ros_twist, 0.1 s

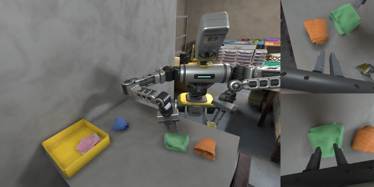R 375 -186 98, -11 23 -97, 1 97 23, 34. L 314 41 130, 28 -38 -88, -81 -59 0, 14. Base. Camera 982 -187 637, -86 -23 -45, -22 97 -8

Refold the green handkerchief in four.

right_twist: {linear: {x: -0.011, y: -0.137, z: -0.029}, angular: {x: 0.43, y: 0.27, z: 0.12}}
right_gripper: {position: 0.034}
left_twist: {linear: {x: 0.000, y: 0.000, z: 0.000}, angular: {x: 0.00, y: 0.00, z: 0.00}}
left_gripper: {position: 0.014}
cmd_vel: {linear: {x: 0.000, y: 0.000}, angular: {z: 0.00}}
